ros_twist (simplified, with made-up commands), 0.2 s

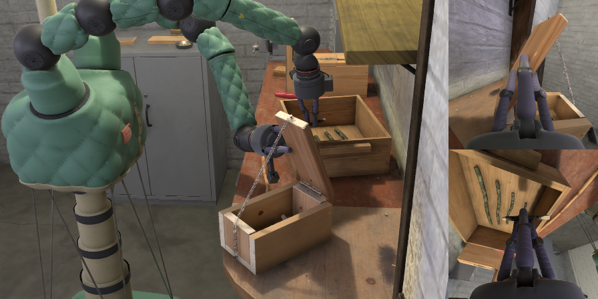R 708 30 149, 8 16 -98, -45 -88 -18, 14. L 685 -259 214, 58 -75 31, -75 -35 56, 30. Camera 792 -1398 762, -21 87 -44, 98 21 -5

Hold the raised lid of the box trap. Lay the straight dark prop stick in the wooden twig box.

right_twist: {linear: {x: 0.002, y: 0.002, z: -0.017}, angular: {x: -0.02, y: 0.01, z: 0.00}}
right_gripper: {position: 0.000}
left_twist: {linear: {x: 0.000, y: 0.000, z: 0.000}, angular: {x: 0.00, y: 0.00, z: 0.00}}
left_gripper: {position: 0.000}
